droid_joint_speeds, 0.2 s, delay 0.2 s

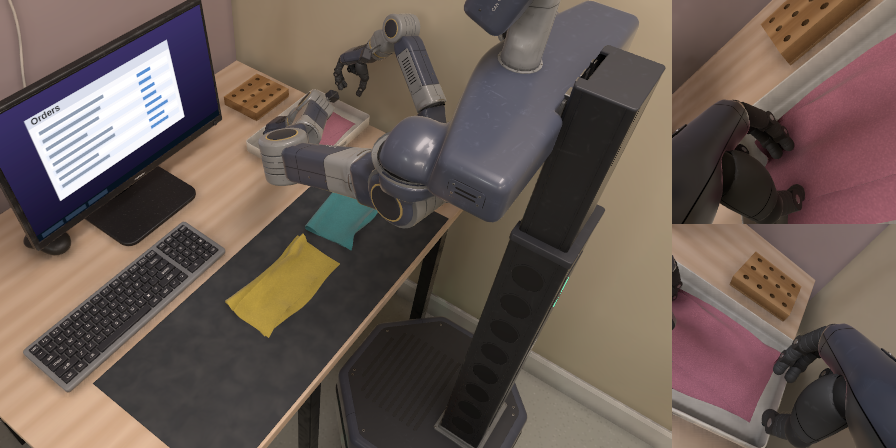R joints -1 28 25 97 5 -90 -22, 529 -298 857, 0 5 -100, 100 -1 -1, 36, tips 15 21 124, 24 73 126, 7 72 125, -10 40 66, -22 39 59. L joints -11 67 -97 46 38 -53 78, 595 -104 739, 1 -3 -100, -100 4 -1, 35, tips 14 -22 123, 23 -73 125, 6 -72 125, -10 -41 66, -21 -39 60. Torso joints 543. Base. Camera -209 850 1843, 37 -56 -74, -81 -59 4

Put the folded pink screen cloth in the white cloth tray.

[0.00, 0.00, 0.00, 0.00, 0.00, 0.00, 0.00, 0.62, 0.000, 0.000, 0.000, 0.000, 0.000, 0.000, 0.000, 0.000, 0.000, 0.000, 0.000, 0.000, 0.000, 0.000, 0.000, -0.03, 0.00, 0.01, 0.05, -0.04, -0.11, 0.13, 0.83, 0.005, -0.028, -0.006, 0.000, 0.015, 0.000, 0.000, 0.015, -0.002, 0.000, 0.000, -0.005, 0.005, 0.000, -0.007, 0.000, 0.000, 0.000, 0.00]
